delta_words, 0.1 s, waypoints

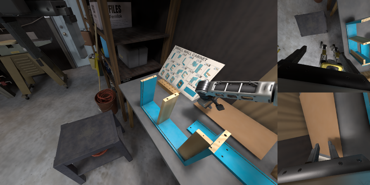R 455 451 358, 67 74 10, -66 66 -36, 29. L -201 90 237, 0 100 1, 100 0 0, 110. Base. Head 0 44. Camera 541, 0 70 72, 100 0 0

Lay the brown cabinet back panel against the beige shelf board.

R left 14 down 13 near 6 tipaway 5 ccw 3 tipright 3 L right 0 ccw 1 B500500500 E500498
